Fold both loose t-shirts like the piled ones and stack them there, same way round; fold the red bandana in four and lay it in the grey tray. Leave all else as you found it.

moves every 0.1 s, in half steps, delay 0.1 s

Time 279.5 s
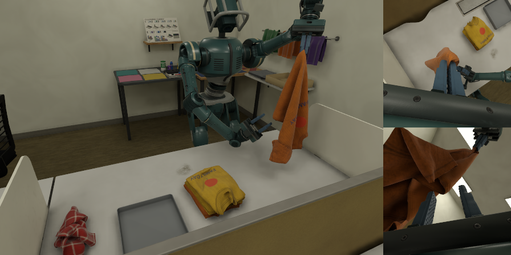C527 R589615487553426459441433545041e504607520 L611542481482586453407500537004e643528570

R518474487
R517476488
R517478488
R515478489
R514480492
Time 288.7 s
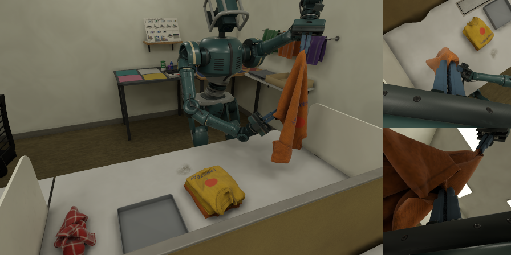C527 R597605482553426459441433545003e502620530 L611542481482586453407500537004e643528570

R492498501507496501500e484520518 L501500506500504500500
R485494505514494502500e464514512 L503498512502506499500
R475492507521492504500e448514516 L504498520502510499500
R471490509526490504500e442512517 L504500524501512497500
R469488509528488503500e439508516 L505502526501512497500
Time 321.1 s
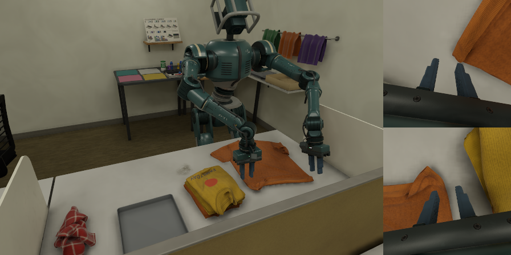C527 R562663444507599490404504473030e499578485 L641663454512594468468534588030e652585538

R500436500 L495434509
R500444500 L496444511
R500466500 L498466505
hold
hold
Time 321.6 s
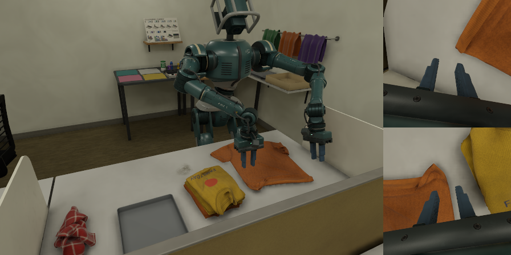C527 R562650445507599490404504473030e495570484 L641650456512594468467534588030e659576541

hold
R494498516500500500496 L484500498499500503496
R487496534501502497490 L466500498497502503490
R479494551502502495500e459482505 L446500496495504504500
R477494563504502494494e449484508 L437500495494502507494
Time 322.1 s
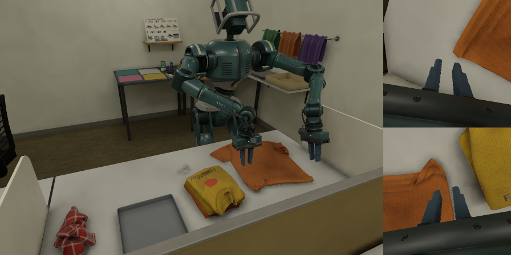C527 R560649449508599490404506473020e492569484 L636650455510594467468535588020e658576540

R477492567504502494500e446488511 L432502495493502510500
R477496567506502493494e448494512 L432506495495504509495
R479492562503502492500e453492512 L433498492492504508500
R480498559504502494492 L433504497494504507491
R481498556504502494500 L436504498494504507500
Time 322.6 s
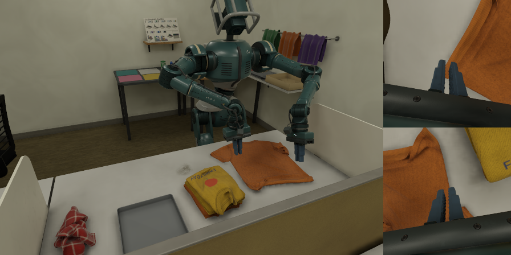C527 R554648466515599492404512475003e479566487 L618650454502592461468537587004e654578537

R483498551506502493500 L436504498495504509500
R484500549505502491500 L436506498494502507500
R488500547505502491500 L436508498e469500485
R492502545505504491500 L433512501
R497504543505504491500 L431516502
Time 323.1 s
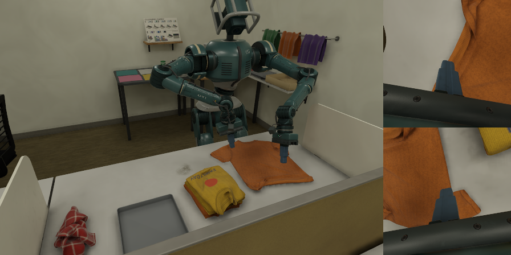C527 R550647479522598496405520478000e469567491 L600652453497591458468539586000e647580534

R502506543505502491500 L429526503
R506506543505502491500 L431528502
R511508543505504491500 L434532503
R512508543505504491500 L443534504
R515508544504502489500 L451538502
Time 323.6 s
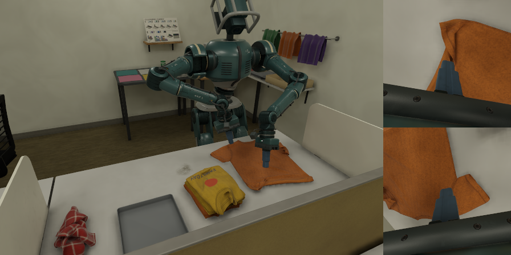C527 R551649491529596499406529482000e465569494 L582659454497591458468539586000e634584529

R518510545504502489500 L462540499
R525512546507504486500e504518500 L472544497
R529512546508506483500e503520501 L483548497
R529512542507506482500e501520502 L490546498498502501500
R528510534506506484500e503522501 L495536498
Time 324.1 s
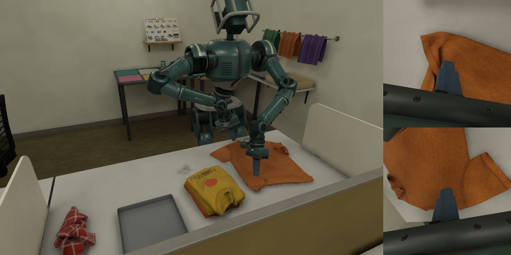C527 R557652502540592502409540487000e465574494 L575670454497591458467539586000e622592529

R517506519505502491500 L497522499
R505500506
hold
R500500500
L502500499
L508500494
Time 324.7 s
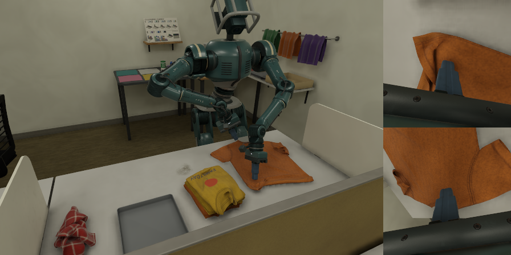C527 R560653506546589504412546490000e465577494 L574675454496590457468539586000e620595530

L512500488
L519502483
L522502479
L526502480
L528500483502500499500
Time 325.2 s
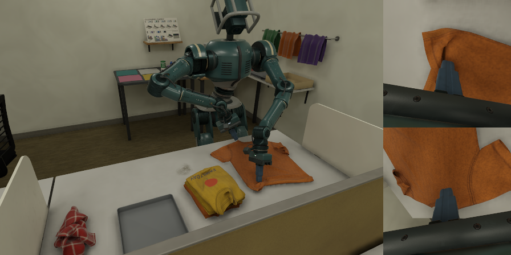C527 R560653506546589504412546490000e465577494 L578675450496590458468539586000e619595530

L529500487
L529500491
L531502495
L532500494
L535500495
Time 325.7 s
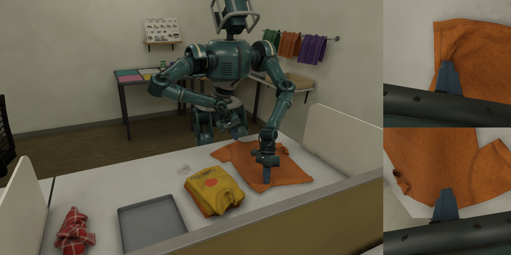C527 R560653506546589504412546490000e465577494 L586676447497591458468539587000e621595530

L534500498
L535500500
L533500501
L535500500501498497500
L535500500
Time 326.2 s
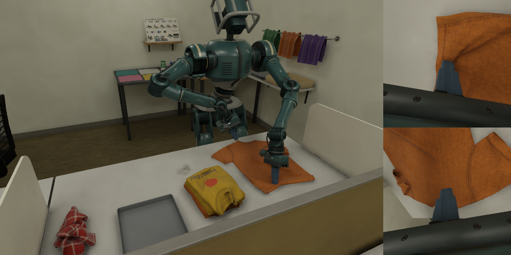C527 R560653506546589504412546490000e465577494 L595676447497591458468539586000e627595531

L536500502502496495500
L534500502501496493500
L534500502501498493500
L536502502500498496500
L534502502500498496500
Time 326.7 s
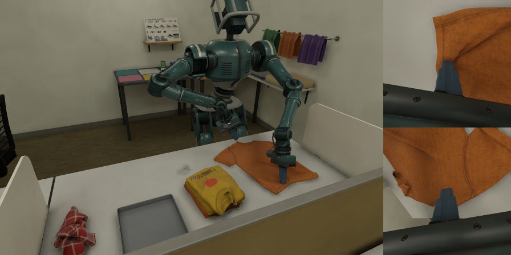C527 R560653506546589504412546490000e465577494 L605675447503591459468539586000e631594532

L534500502502498495500
L534498502501498493500
L534500502501496493500
L534500502
L536500502500498496500
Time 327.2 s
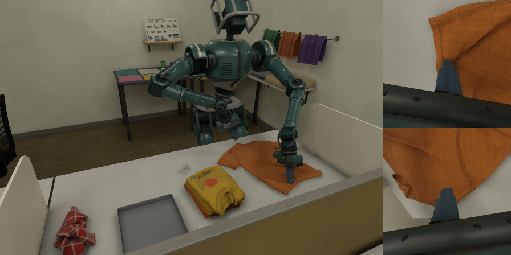C527 R560653506546589504412546490000e465577494 L614676448508591460468540586000e634593532

L536500502500498496500
L532500503
L534500502501498497500
L534500502500498496500
L534500502
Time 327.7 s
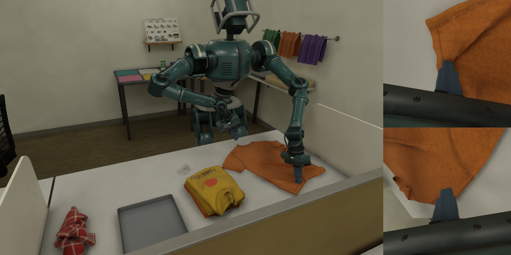C527 R560653506546589504412546490000e465577494 L623675448512591461467541585000e638593534

L535500504501500497500
L534502502501498497500
L534502502500498496500
L534500502
L534500502501498497500
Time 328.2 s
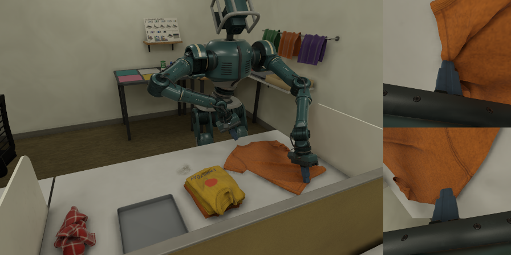C527 R560653506546589504412546490000e465577494 L631676449515591461468542585000e642592535

L534500502501498497500
L534500502
L533500501501500497500
L533500501
L530498500
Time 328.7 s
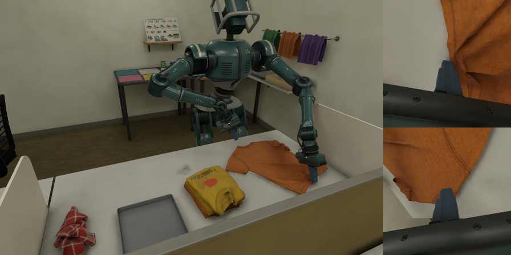C527 R560653506546589504412546490000e465577494 L641675450517591462468542585000e645592536

L532498499
L532496499
L532496499
L528496499
L520498500
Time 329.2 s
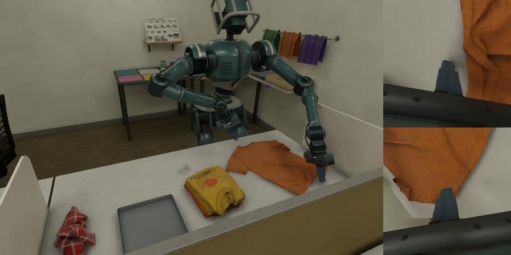C527 R560653506546589504412546490000e465577494 L650675449517591462468542585000e647592538

L511500500
hold
hold
hold
R511504504502502504500 L496492500
R524508509501502508500 L492482501
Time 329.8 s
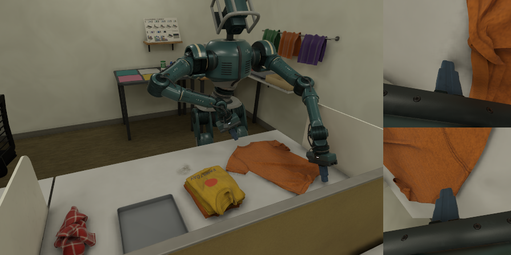C527 R560653506546589504412546490000e465577494 L652675449517591462468542585000e647592538

R535514515501502513500 L487474499
R543520518500502515500 L480472500
R546522519501502517500 L473476499497500499500
R546522519501502517500 L467484499
R546522519500502515500 L458492499500502504500
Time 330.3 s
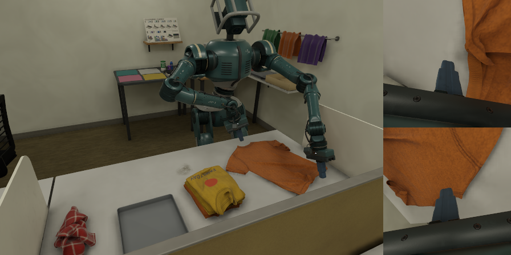C527 R570657510536593505407536492000e482581488 L647669449518591461468542585000e650588538

R548522518500500515500e583512489 L449498499500504509500
R549524517500500515500e587510494 L438502499500504511500
R547524516499502513500e581514501 L432504500500506511500
R540528515501502513500e570516506 L435504501500506511500
R534530513501500513500 L441504500499504512500
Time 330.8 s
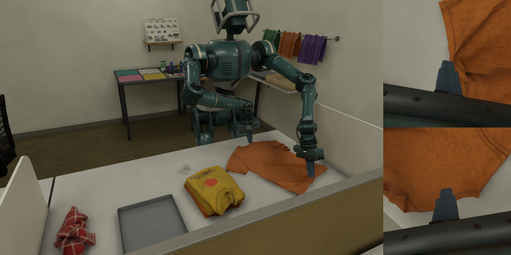C527 R583663515522597505403523494000e504585486 L633668449510591461468541586000e648588537

R526538510500500509500 L452514500
R518544507500500504500 L465526500
R508544503 L478532501
R505536502 L485532500
R503522501 L494520501
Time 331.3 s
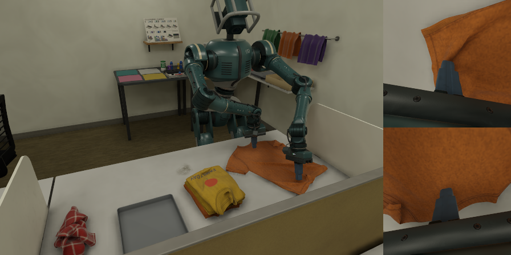C527 R589672518515599506401516494000e515591489 L622672449505591460468539586000e643591535

hold
hold
hold
hold
L501502497
R500502500
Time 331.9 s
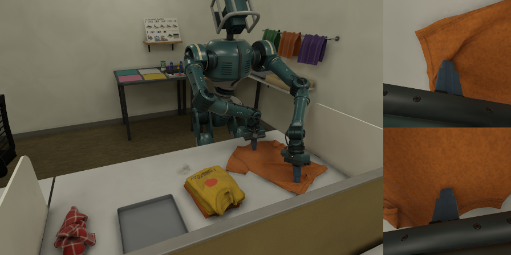C527 R589676518516599506401516494000e516593490 L620675449505591460468539586000e641593535

R500504500 L499504498501502502500
R500504500
R502504499 L500502500500500500500
L499502498
R500502500 L499504498
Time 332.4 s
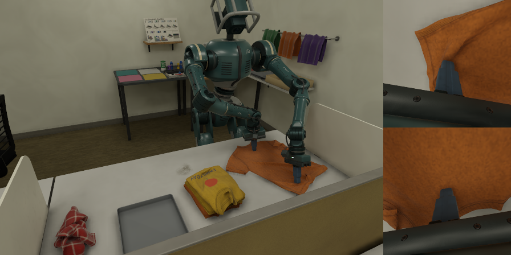C527 R589677518516599506401516494000e516594490 L621676449504592460468539586000e640593535

R500504500
L500502500
L500502500
R500502500
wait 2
R499502503 L497502499
R497502503500502500500 L488502499500502500500
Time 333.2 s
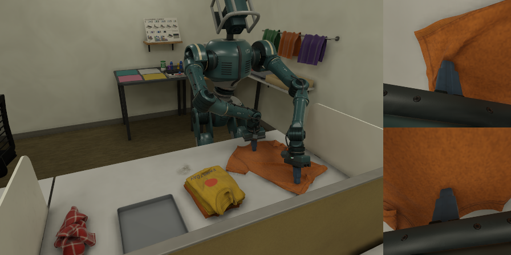C527 R589678518516599506401516494000e516594490 L620676449504592460468539586000e640594535

R494504505500504500500 L479504498500506500500
R492504506500506500500 L475504498500508500500
R488504508502506499500 L471502500500508500500
R487504510502506499500 L467504499501508502500
R487504510500506500500 L462504499501508502500
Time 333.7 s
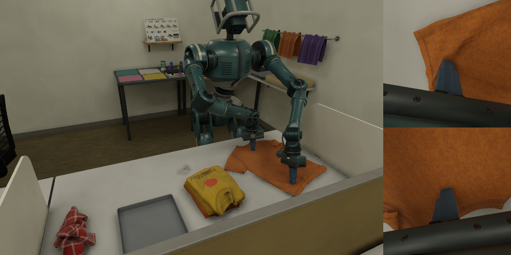C527 R588678519517598505401517498000e514594490 L615676448502591460473540588000e637594534

R485504511501506502500 L459504501500508500500
R485504511501508502500 L457504502500510500500
R483506512501508502500 L455504502500512500500
R483506512500508500500 L455504502500512500500
R483504510500508500500 L451504504501512502500
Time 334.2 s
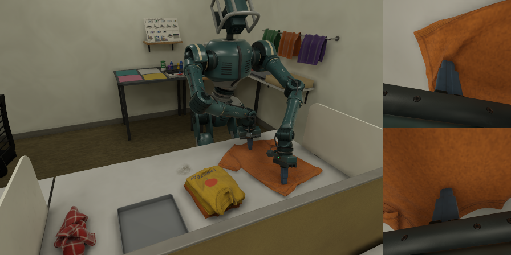C527 R584678522517599504401517504000e512596490 L604677448499591459481540590000e633595533

R483506512501508502500 L451504504501510502500
R483506512501508502500 L451504504500510500500
R482506513503508501500 L454504505500512500500
R483506512502508499500 L457504506501512502500
R485506511500508500500 L457502506501510502500
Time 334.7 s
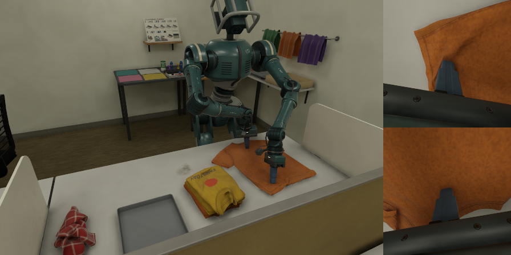C527 R581678525517598503402517511000e509597491 L592677449494591460490540591000e628595531

R485506511501506502500 L459502507502508499500
R485506511501506502500 L461504506502508499500
R486506508501506502500 L468502506500508500500
R488506508 L472502506501508502500
R490506507501504502500 L476502504501506502500
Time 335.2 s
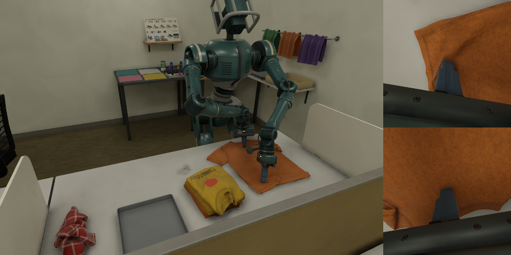C527 R578678527517598502403517516000e507599491 L582677451492592461497539592000e623595530

R492504506 L482502504500504500500
hold
hold
hold
hold
L504488505
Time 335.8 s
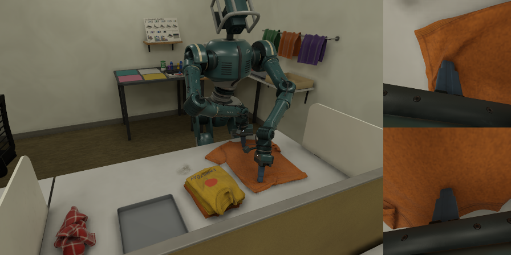C527 R577678528517599502403516518000e506599491 L579677451491592461499539592000e622596530

L509476509
L518468512500494500500
L523472518502488499500
L533480520502480499500
L539488524503474497500
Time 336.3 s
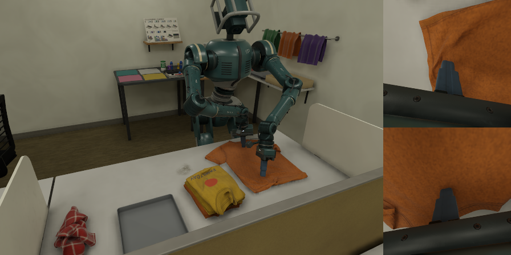C527 R577678528517599502403516518000e506599491 L583670455493592461494539592000e629592530

L544492526503470497500
L547494527505470496500
L549498526505472498500
L548500525504476498500
L551506526502484499500
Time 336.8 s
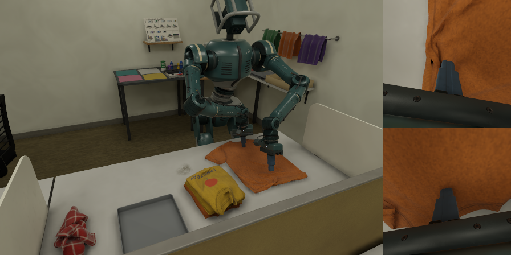C527 R577678528517599502403516518000e506599491 L595669462505593464471536589000e638589532

L548510525
L539512520
L529512516
L517508508
hold
